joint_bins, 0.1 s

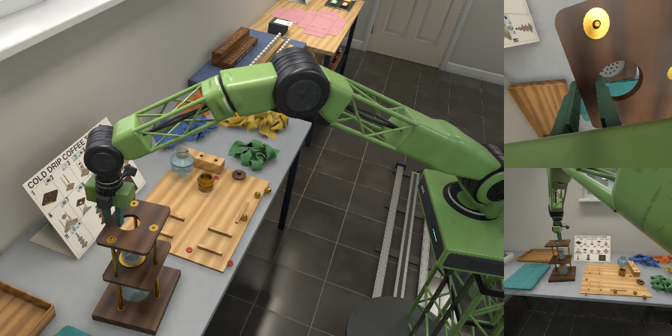R joints -17 61 57 0 61 -69, 1067 310 305, 0 0 -100, -100 7 0, 23. Torso joints 816. Base. Camera 693 1087 1189, 3 -78 -63, -99 -13 10

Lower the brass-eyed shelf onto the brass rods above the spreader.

128 129 128 128 128 128 2 128 128 128 128
